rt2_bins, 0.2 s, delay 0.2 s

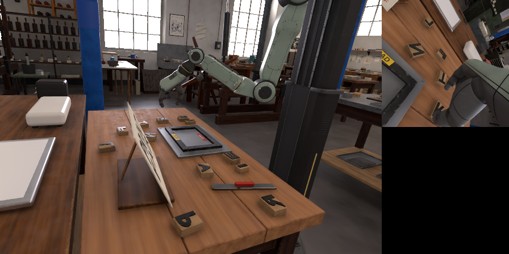R 527 -188 133, -9 -35 -93, 99 7 -12, 36, tips 20 18 149, 20 94 150, 8 52 90, -13 48 80. Base. Camera 737 877 403, -28 -90 -34, -96 27 8

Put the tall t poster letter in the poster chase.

0 147 125 119 126 121 86 175 128 128 128 128 128 128 128 128 128 128 128 128 128 128 128
